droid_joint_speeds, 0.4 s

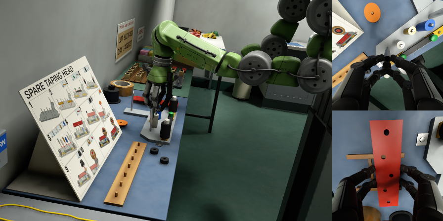R joints 8 12 37 49 138 123 40, 572 -263 20, -1 0 -100, 1 100 0, 51, tips 18 -33 146, 18 34 146, -18 34 147, -18 -33 146. L joints -15 -5 77 34 130 134 -162, 527 76 118, 0 0 -100, -61 -79 0, 10, tips 18 12 146, 18 -14 146, -18 -7 146, -18 4 147. Torso joints 781. Base. Camera 416 1180 525, 7 -93 -35, -98 -12 13

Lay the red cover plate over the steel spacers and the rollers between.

[0.00, 0.00, 0.00, 0.00, 0.00, 0.00, 0.00, 0.72, 0.000, 0.000, 0.000, 0.000, 0.000, 0.000, 0.000, 0.000, 0.000, 0.000, 0.000, 0.000, 0.00, 0.02, -0.32, 0.11, 0.21, -0.32, 0.21, 1.00, 0.000, -0.002, -0.004, 0.000, -0.002, 0.001, 0.000, 0.000, 0.000, 0.000, 0.000, 0.000, 0.000, 0.000, 0.000, 0.000]
